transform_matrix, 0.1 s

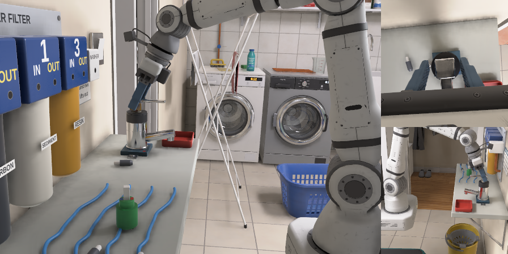R 566 -179 133, 42 -2 -91, -7 -100 -1, 52. Camera 424 739 311, 0 -97 -25, -100 -1 3
matrix: 0.903 -0.073 0.422 0.566 -0.070 -0.997 -0.024 -0.179 0.423 -0.008 -0.906 0.133; gripper: 0.052

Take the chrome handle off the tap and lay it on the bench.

matrix: 0.903 -0.074 0.422 0.566 -0.070 -0.997 -0.024 -0.179 0.423 -0.008 -0.906 0.133; gripper: 0.012
